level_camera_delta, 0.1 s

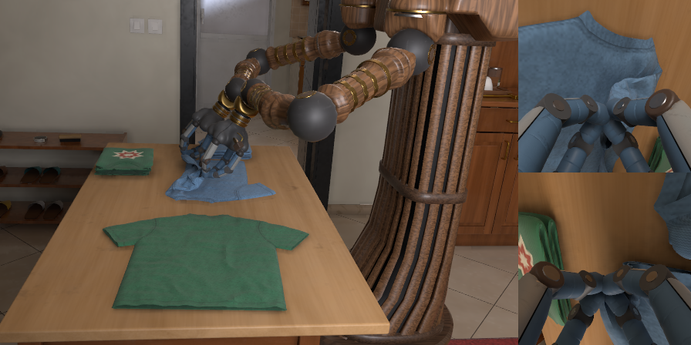R -225 542 1742, -59 80 -6, 61 40 -68, 4, tips 0 -13 174, 9 -2 173, 2 10 174, -10 -3 173. L -127 526 1491, -46 89 -5, -44 -27 -86, 5, tips 0 14 175, 6 2 171, 1 -11 174, -8 -1 173. Base. Camera 584, 2 33 94, 100 -5 0

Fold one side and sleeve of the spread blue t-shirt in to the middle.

R496495500500500496496t500513492i481502487m498479485r520503486 L488487499500500497495t500486491i484498489m499522485r520501486
